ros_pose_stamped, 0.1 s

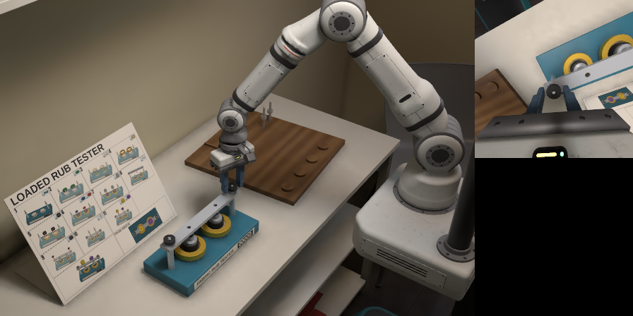R 509 227 146, 1 0 -100, 32 95 0, 37. Base. Camera -286 1307 1203, 47 -66 -58, -81 -59 1
pose: {position: {x: 0.5090, y: 0.2270, z: 0.1463}, orientation: {x: 0.162, y: 0.987, z: 0.001, w: 0.003}}
gripper: {position: 0.0370}
base: {forward: 0.0000, left: 0.0000, turn_left: 0.000}

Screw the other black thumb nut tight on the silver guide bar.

pose: {position: {x: 0.5091, y: 0.2270, z: 0.1461}, orientation: {x: 0.062, y: 0.998, z: 0.002, w: 0.003}}
base: {forward: 0.0002, left: 0.0000, turn_left: 0.000}
